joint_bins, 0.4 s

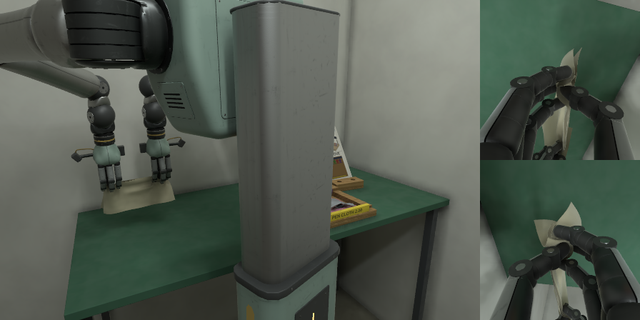R joints 92 14 -111 100 -70 -7 8, 487 -39 163, 9 -2 -100, -97 22 -9, 0, tips 0 3 141, 23 2 144, 0 21 145, -23 -4 145. L joints 94 28 -113 103 -66 -7 -28, 517 121 166, 11 -2 -99, 97 -21 11, 0, tips 0 9 142, 23 5 143, 0 -9 146, -23 4 145. Torso joints 851. Base. Camera -456 436 490, 71 -65 -26, -68 -73 -3

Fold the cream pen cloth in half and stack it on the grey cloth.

131 140 127 168 124 113 143 0 128 128 128 128 128 128 128 128 128 128 128 128 126 129 132 163 120 109 170 0 128 128 128 128 128 128 128 129 128 128 128 128 130 128 128 128
